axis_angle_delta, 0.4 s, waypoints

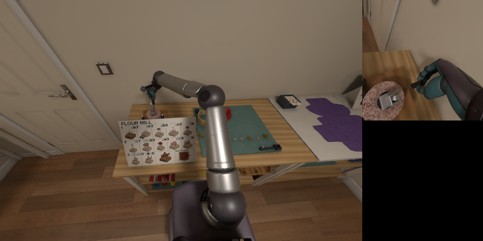R 721 301 199, 2 1 -100, 79 62 2, 9, tips 15 34 124, 24 57 126, 6 58 125, -10 43 56, -22 42 51. Base. Camera 21 149 759, 65 -5 -76, -8 -100 0

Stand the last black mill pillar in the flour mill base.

position: 0.0 0.1 -3.1; gripper: 0.0; thumb: 0.1 0.9 -0.2; index: -0.1 -0.5 -0.2; middle: 0.0 -0.4 -0.2; ring: 0.0 0.0 0.0; little: 0.0 0.0 0.0
base: 0.0 0.0 0.0
